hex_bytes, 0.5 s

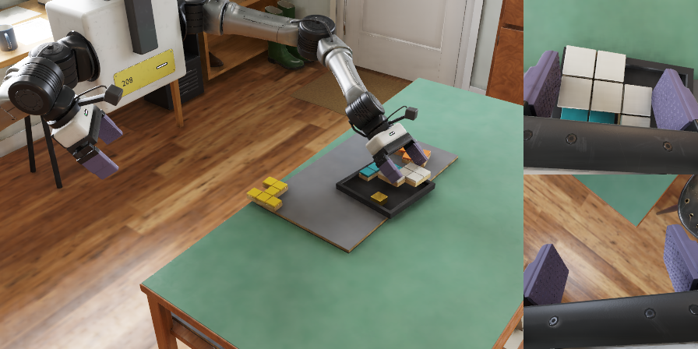R -309 570 924, 50 86 14, 11 10 -99, 94. L 311 814 1188, 53 59 -61, -75 0 -66, 88. Base. Camera 1692, -3 57 82, 100 5 0

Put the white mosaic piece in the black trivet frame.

8008008008008008000007A98108457EA7FF8102AE800800800
